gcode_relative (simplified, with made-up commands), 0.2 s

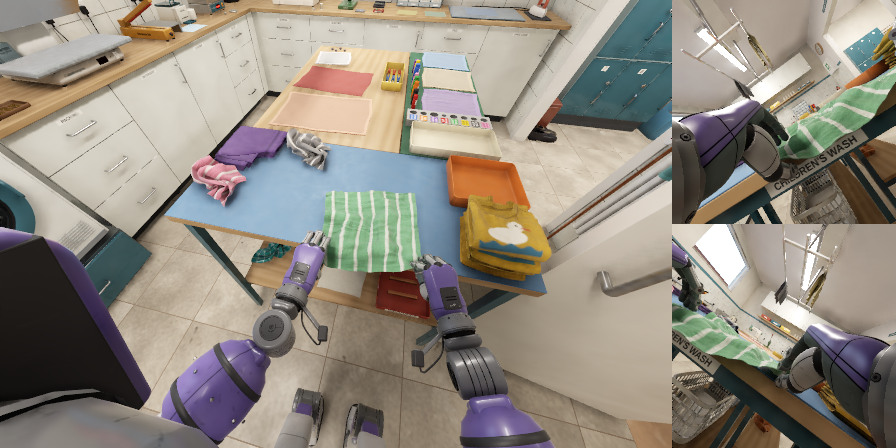R 394 -121 14, 73 23 -64, 61 20 77, 0, tips 14 38 125, 22 49 125, 4 49 126, -13 47 122. L 392 107 3, 74 -6 -67, -66 6 -74, 40, tips 15 -19 124, 21 -74 125, 4 -74 125, -13 -75 122. Base. Camera 121 16 500, 58 13 -80, 21 -98 0

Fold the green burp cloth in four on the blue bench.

T2 G91 G1 X-2.2 Y-0.4 Z1.1 A0.0 B0.0 C0.0 S30.3
T2 M100 (thumb) 0.0 -4.9 -0.2
T2 M100 (index) 0.0 3.7 -0.1
T2 M100 (middle) 0.0 4.1 0.5
T2 M100 (ring) 0.0 5.3 0.0
